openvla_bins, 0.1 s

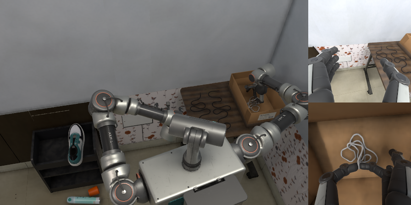R 614 -20 1870, 1 64 77, -19 -76 63, 1, tips 0 -12 129, 23 78 145, 0 7 131, -23 78 145. L 75 34 1621, 2 -42 91, 100 1 -2, 105, tips 0 62 145, 23 -61 146, 0 -60 147, -23 -60 147. Base. Camera 2212, -2 -64 -77

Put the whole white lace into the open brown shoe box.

128 128 128 128 128 128 0 128 122 130 128 135 125 128 137 131 128 135 124 128 128 128 128 128 128 212 128 128 128 128 128 128 128 128 128 128 128 128 128 128 128
